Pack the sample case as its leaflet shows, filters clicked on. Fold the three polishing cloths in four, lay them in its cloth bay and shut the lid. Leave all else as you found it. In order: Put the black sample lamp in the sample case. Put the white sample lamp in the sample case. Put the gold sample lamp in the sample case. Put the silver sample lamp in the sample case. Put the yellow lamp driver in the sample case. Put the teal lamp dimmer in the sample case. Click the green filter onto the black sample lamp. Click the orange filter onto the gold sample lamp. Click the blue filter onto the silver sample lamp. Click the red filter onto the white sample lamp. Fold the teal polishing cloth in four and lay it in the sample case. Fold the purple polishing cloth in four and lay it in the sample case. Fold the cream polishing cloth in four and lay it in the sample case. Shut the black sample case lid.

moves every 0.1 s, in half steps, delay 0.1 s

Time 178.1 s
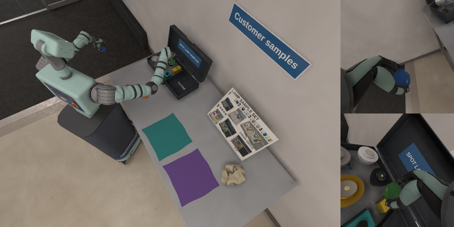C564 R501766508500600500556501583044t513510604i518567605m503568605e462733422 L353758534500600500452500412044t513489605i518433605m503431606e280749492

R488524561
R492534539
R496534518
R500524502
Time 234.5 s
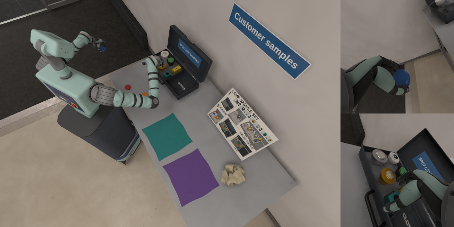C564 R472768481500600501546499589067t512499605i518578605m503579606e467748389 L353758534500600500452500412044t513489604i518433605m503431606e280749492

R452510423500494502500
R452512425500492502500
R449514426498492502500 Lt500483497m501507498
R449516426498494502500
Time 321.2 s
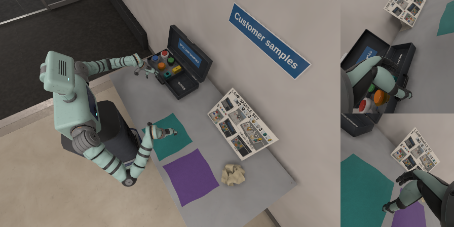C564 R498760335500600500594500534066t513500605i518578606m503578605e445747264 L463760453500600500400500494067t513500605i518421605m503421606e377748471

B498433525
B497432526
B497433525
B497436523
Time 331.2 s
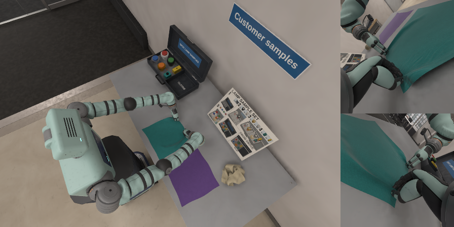C564 R526798350500600500450500587000t514536601i518546603m503548603e488734285 L506798385500600500450500586000t513466602i517455603m503453603e431734383

R494502503t500507498 L499500492t501491497i500505498m500502499
R494502503m500498500 Li500505498
R494500501i500496498 Lm501502500
Rt500509497i500495498
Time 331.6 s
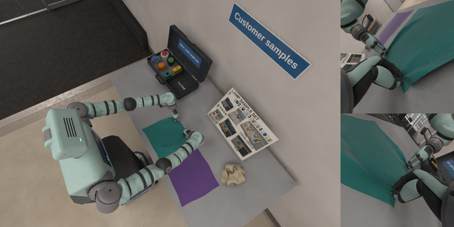C564 R526798351500600500450500587000t514535602i518546604m503548603e488734286 L506798384500600500450500586000t513466602i517455603m503453603e432734383

hold
Lt501490497i500506498m500502499
Ri499494498m501498500
hold
Lm500503499
Rt500510497m500497499 Lt501490496
Li499507497
hold
Ri500493497
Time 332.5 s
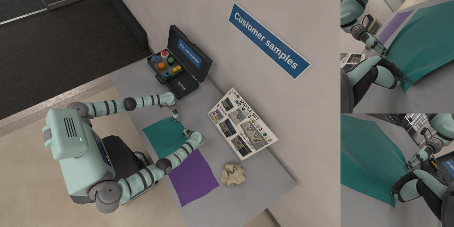C564 R526798351500600500450500587000t514536603i517546604m504547604e488734286 L506798384500600500450500586000t513465603i518455604m504454604e431734383

R496498500 L496498498
R494492499 L496492498
R494484497500498500500i499492497 L496484496
R494478495t500510496m500497499 L494476495498500498500t501490496
R492472495500500498500 L490470497
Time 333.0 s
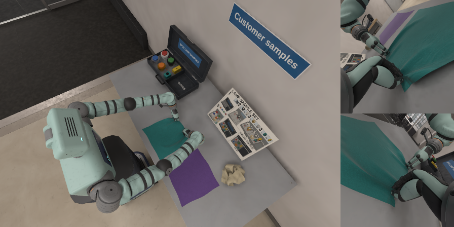C564 R526796351500600500449500586000t514536603i517547604m504547604e489736283 L506797384500600500450500586000t513465603i517455604m504455603e429737385

R489470493502500496500t501510496i500491497m500497499 L488470497500500496500
R489472493502500496500 L491472493502500496500
R489476493502500496500m500497499 L489474493502500496500
R491478493t501511496m500497499 L489476493502500496500
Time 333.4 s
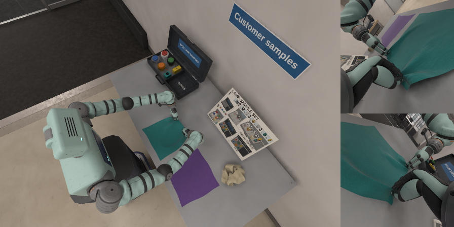C564 R525791350503600501449500586000t514536603i518546605m503546604e489741276 L505791384502600501450500586000t513465602i517455604m504455604e423741388

R490482495502500498500 L490480495
R492486497i499491496 L492486497500500498500
R494490495500500498500i499490496m500497499 L494490497
hold
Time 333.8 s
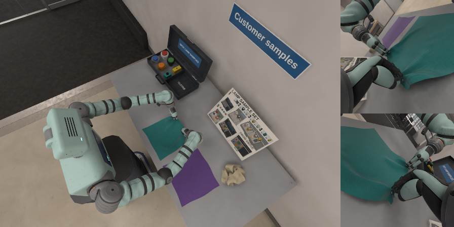C564 R523788349504600502449500586000t514537603i518547605m503545604e489742273 L503788383504600502450500586000t513465602i517455604m504455604e421743390

L496496498
Rt500511495
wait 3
L498498500
hold
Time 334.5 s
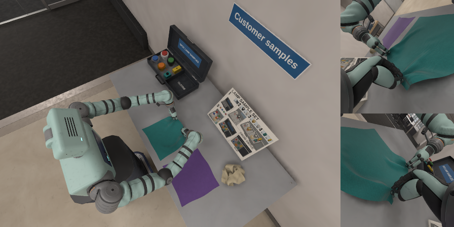C564 R523788349505600502449501586000t514537603i518547605m503544604e489742273 L503788383504600502450501586000t513465602i517455604m504455604e421743390

hold
L498496498
R494490497 L496490496502500498500
R490484495502500498500 L492484495502500496500
R487476491504500496500 L487476493502500496500
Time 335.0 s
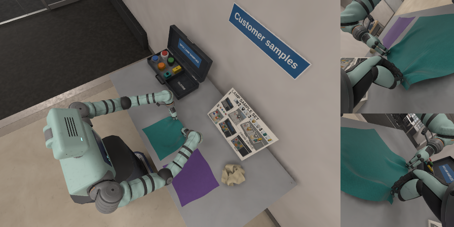C564 R523787349505600502449501586000t514537603i518547605m503544604e489743272 L503787383505600503450500586000t513465602i517455604m504455604e419743391

R483470488505500494500 L483470490503500494500
R481466488505500494500 L479466488503500494500
R477468486505500494500 L477466488505500494500
R476468483505500492500 L475468485505500492500
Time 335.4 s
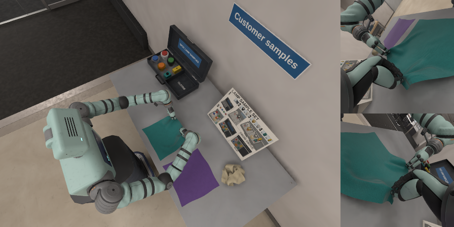C564 R520781347509599506449500586000t514537603i518547605m503544604e489746265 L500781381509599506450500586000t513465602i517455604m504455604e414746394

R474472483505500492500 L474472483505500490500
R472474483505500490500 L472474481505500490500
R470476483507500489500 L470476483505500488500
R468478481507500489500 L468480483505500488500
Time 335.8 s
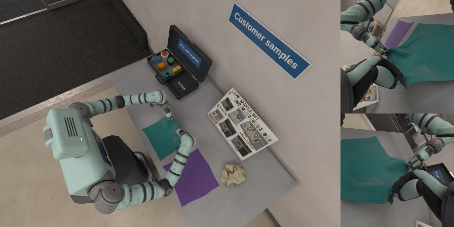C564 R514775343517598510450500586000t514537603i518547605m503544604e488750257 L494775377517598510449500586000t513465602i517455604m504455603e406750397

R466480480505500490500 L466482482507500489500
R466484480505500490500 L466484480507502489500
R466486480507500489500 L466486480505502490500
R466490480507500489500 L466490478505500488500
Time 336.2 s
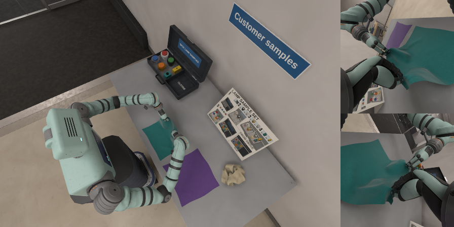C564 R507771339525596514450500587000t514537603i518547605m503544604e486753249 L488771374526595515450500586000t513465602i517455604m504455603e399754398

R464494480507500489500 L464494478507500489500
R464498480507498489500 L464498480507500489500
R464502478507498489500e470526475 L464502480505500486500e461528486
R464504478507500487500 L464506480507500487500e460530480
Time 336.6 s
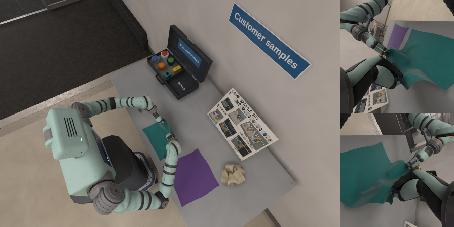C564 R500771335534592520449500586000t514537603i518547605m503544604e480758242 L480771369534592520449500586000t513465602i517455604m504455603e390759397

R464506480507500487500 L464506480507500489500
R464508480507500489500 L466508478507500489500
R466510480507500489500 L466510478507500487500
R466512480507500487500 L466512480507502487500
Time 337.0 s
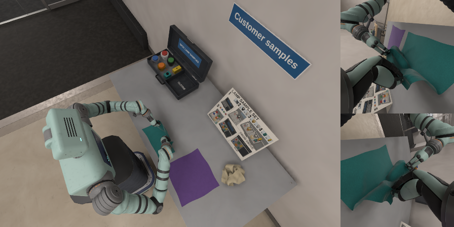C564 R493772331542587525450499586000t514537603i518547605m503544604e472764236 L473773365543587525449500586000t513465602i517454604m504455603e380764393

R466516480507500487500 L466514480507502489500
R468518483505500488500 L468518483507500489500
R469520485505500490500e450522477 L472522483505500488500e453522467
R473524485505500490500 L473524485505500490500e453520465
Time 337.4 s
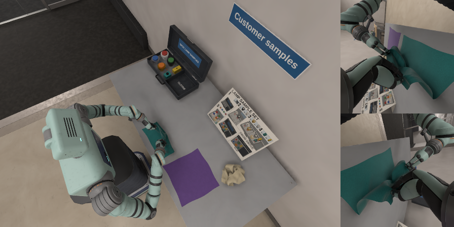C564 R486776327550581529450500586000t514537603i518547605m503544604e462768230 L466777361551581529450500587000t513465602i517454604m504455604e370769387

R475526485505500490500 L475526485505500492500
R479524488505500492500 L479526488505500492500
R483522490505500494500 L483522490505500492500
R489516493503500494500 L489514493
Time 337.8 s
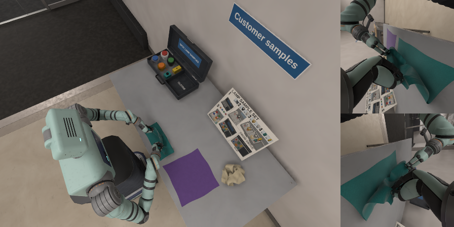C564 R482782324555577532450500586000t514537603i518547605m503544604e453771225 L462782359556576532450500587000t513465602i517454604m504455604e361771381

R492508495 L492508495502500498500
R494502497 L496504498500500498500
hold
hold
